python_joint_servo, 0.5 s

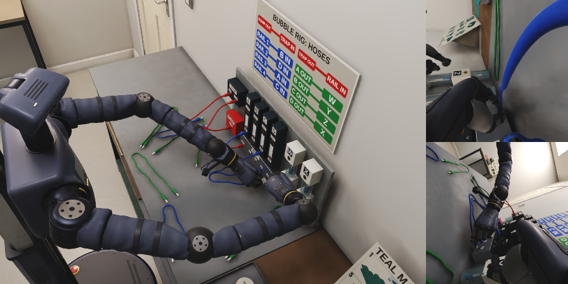R joints 76 33 -59 34 128 -87 -119, 689 -248 151, 40 45 -80, -32 88 34, 11, tips 17 29 106, 17 66 108, 7 44 74, -10 40 66, -22 39 59. L joints 80 3 -103 57 61 -19 -29, 711 -117 41, 73 0 -68, 0 100 0, 0, tips 15 -36 124, 17 -57 125, 7 -45 62, -11 -44 55, -22 -42 51. Torso joints 674. Base. Camera 170 -858 1157, 30 64 -71, 90 -43 0
right.servo_j([1.324, 0.577, -1.027, 0.587, 2.236, -1.517, -2.079])
right.gripper.move(0.011)
right.move_thumb(0.017, 0.029, 0.106)
right.move_index(0.017, 0.066, 0.108)
right.move_middle(0.007, 0.044, 0.074)
right.move_ring(-0.010, 0.040, 0.066)
right.move_little(-0.022, 0.039, 0.059)
left.servo_j([1.397, 0.051, -1.793, 1.003, 1.069, -0.329, -0.512])
left.gripper.move(0.000)
left.move_thumb(0.015, -0.036, 0.124)
left.move_index(0.017, -0.057, 0.125)
left.move_middle(0.007, -0.045, 0.062)
left.move_ring(-0.011, -0.044, 0.055)
left.move_little(-0.022, -0.042, 0.051)
torso.move(0.674)
base.move(0.000, 0.000, 0.000)

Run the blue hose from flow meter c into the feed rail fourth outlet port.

right.servo_j([1.323, 0.576, -1.027, 0.585, 2.236, -1.517, -2.082])
right.gripper.move(0.012)
right.move_thumb(0.018, 0.028, 0.106)
right.move_index(0.018, 0.067, 0.108)
right.move_little(-0.021, 0.040, 0.059)
left.servo_j([1.411, 0.050, -1.819, 1.000, 1.088, -0.315, -0.506])
left.move_thumb(0.016, -0.047, 0.120)
left.move_index(0.018, -0.046, 0.121)
torso.move(0.675)
base.move(0.000, 0.000, -0.001)
